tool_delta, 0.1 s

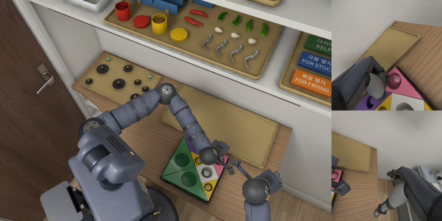R 317 966 249, 0 100 0, 84 0 55, 96, tips 15 -12 123, 21 106 124, 4 106 125, -13 107 122, -28 104 102. L 218 1153 427, 0 100 0, -67 0 -75, 0, tips 21 -44 80, 17 -47 124, 6 -43 74, -10 -40 66, -23 -39 59. Base. Camera 2043, -3 86 51, 100 3 0

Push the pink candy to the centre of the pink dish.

R500500501t500500500 L503499507500500500500t500500501i500499500m500500501r500500500l500500500 B500500500
